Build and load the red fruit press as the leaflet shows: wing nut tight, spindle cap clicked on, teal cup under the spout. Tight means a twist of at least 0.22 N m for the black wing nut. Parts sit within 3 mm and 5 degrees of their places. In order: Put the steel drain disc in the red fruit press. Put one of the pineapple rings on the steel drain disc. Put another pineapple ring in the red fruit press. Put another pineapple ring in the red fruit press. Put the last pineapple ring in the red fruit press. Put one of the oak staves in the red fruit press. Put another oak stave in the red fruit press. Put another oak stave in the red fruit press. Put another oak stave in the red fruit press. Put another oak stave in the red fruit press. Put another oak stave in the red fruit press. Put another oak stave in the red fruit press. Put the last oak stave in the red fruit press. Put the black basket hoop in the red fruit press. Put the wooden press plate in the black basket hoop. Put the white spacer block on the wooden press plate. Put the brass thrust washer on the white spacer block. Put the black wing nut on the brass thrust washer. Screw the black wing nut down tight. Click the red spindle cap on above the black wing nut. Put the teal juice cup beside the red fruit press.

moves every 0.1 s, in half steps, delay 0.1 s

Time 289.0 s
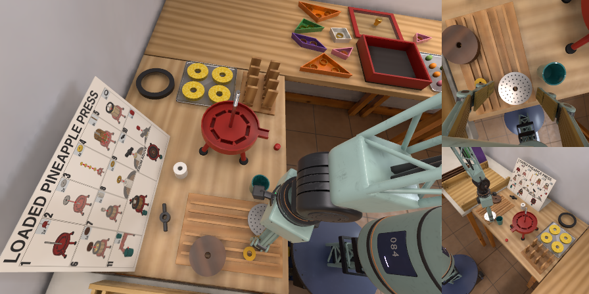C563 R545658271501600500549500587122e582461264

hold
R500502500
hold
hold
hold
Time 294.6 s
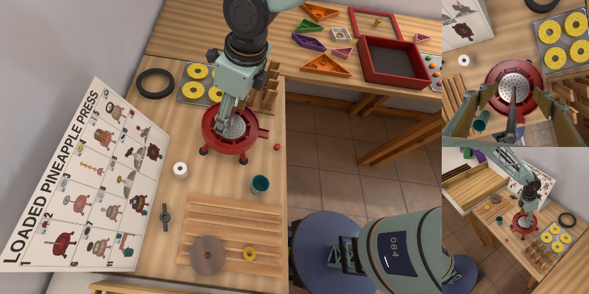C563 R518633345500600500551500586104e589466302

R456490596498528499500
R460512613500530500500
R475520617502528501500
R492530619503526503500
R504540613503522503500
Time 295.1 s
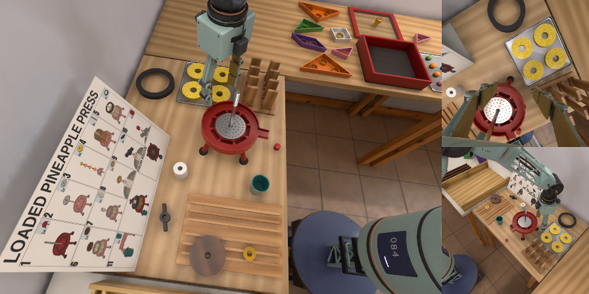C563 R509632372501600498570500571104e585476315

R509548589504516501500
R509554565506512502500
R506560539506508502500
R505558522
R501546508504502501500
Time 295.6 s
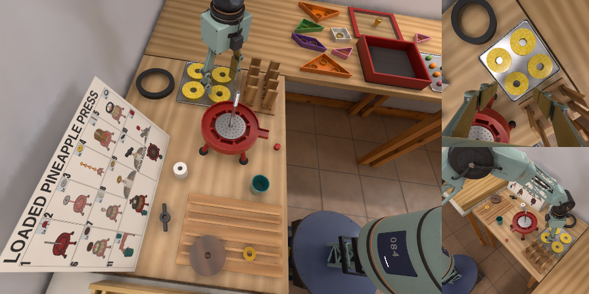C563 R511646390501600498578501562104e582489330

R500532503
R501514498
hold
hold
hold
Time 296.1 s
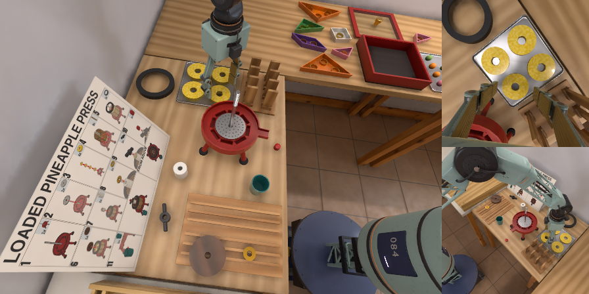C563 R511652391500600500579500562104e580493331

R500514500
R501526498
R501534498
R500530500
R499520502
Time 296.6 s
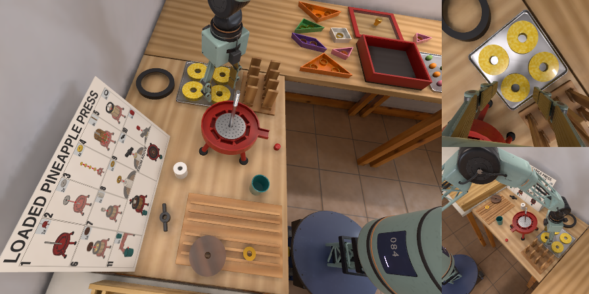C563 R511657391501600500579500562104e579495332

R500514500500500500471
hold
hold
hold
hold
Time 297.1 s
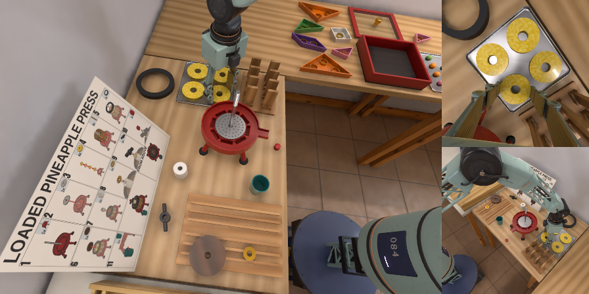C563 R511659391501600500579500562084e578497333

hold
R500498500
R500484500
R501466498
R502436488
R504414477
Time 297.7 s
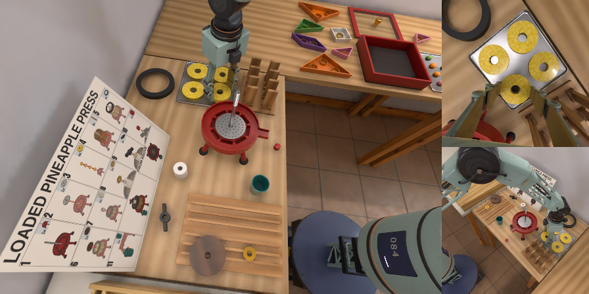C563 R511655390500600500579500562084e579495332

R505396465
R506390458
R506386455
R508388457
R508388457
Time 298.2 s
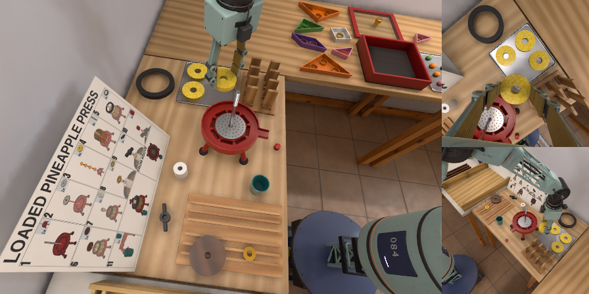C563 R513626380499600501579500562084e588477320

R508388457
R507388454
R507394448
R509412430
R512436411
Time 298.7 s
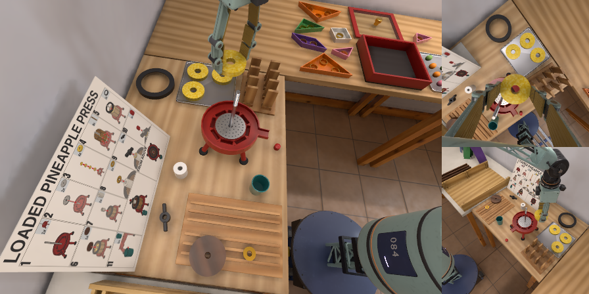C563 R515597368499600501579500561084e599461306

R514466402
R515488408
R512504427
R508512447
R505518473
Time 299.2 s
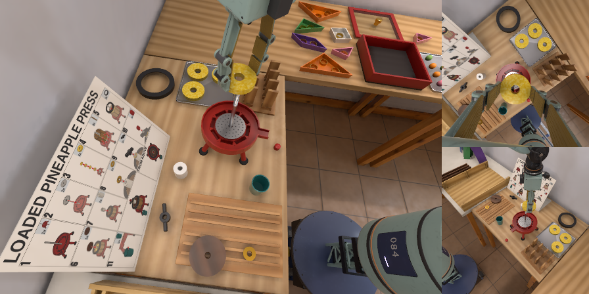C563 R519592345500600502579499562084e607451291

R502520491
R500512500
hold
hold
hold
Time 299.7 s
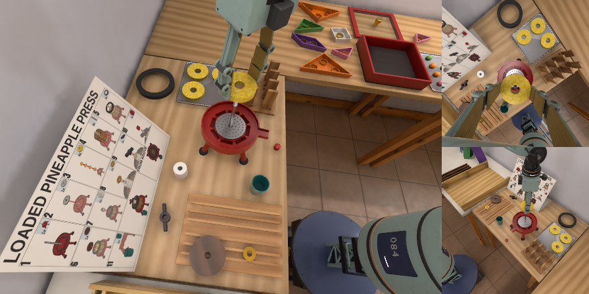C563 R519595343501600500579500562084e606451291

R500510497498500499500
R500518497
R500532500498500499500
R500542500
R500562500
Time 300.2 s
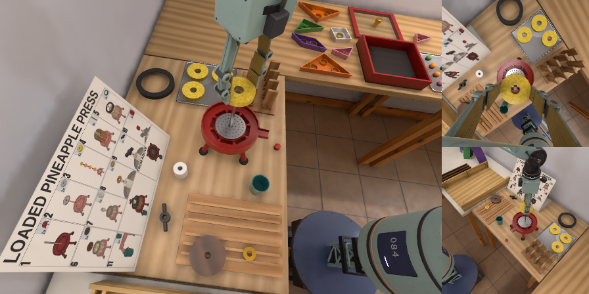C563 R519600343502600499579500562084e604453292

R500580500
R500590500
R500590500
R501588498
R500584500502500501500
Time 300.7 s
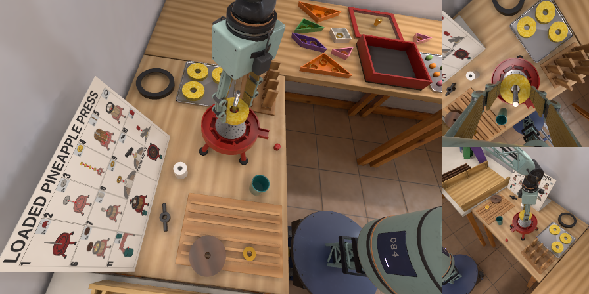C563 R519622343502600498579499562084e595460297

R500572500
R501556498
R500534500
R500520500502500501516
hold
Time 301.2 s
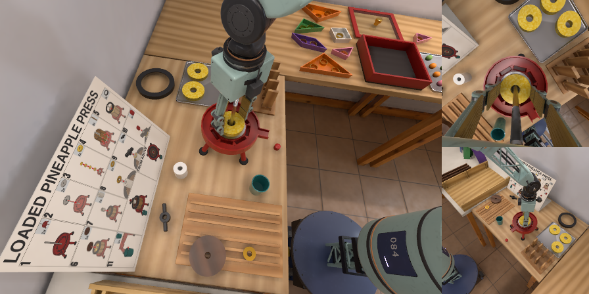C563 R519638343502600499579499562084e587467302

hold
hold
hold
hold
R500484500
R497470503500500500504
